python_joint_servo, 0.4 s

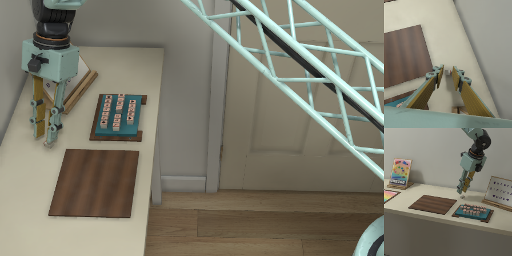R joints 43 68 67 26 55 56, 805 -552 60, 16 34 -93, 90 -43 0, 31. Torso joints 244. Base. Camera 406 424 1035, 1 -71 -70, -100 -2 1
arm.servo_j([0.745, 1.184, 1.174, 0.449, 0.955, 0.982])
arm.gripper.move(0.031)
torso.move(0.244)
base.move(0.000, 0.000, 0.000)

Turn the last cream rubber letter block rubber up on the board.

arm.servo_j([0.748, 1.206, 1.176, 0.468, 0.928, 0.956])
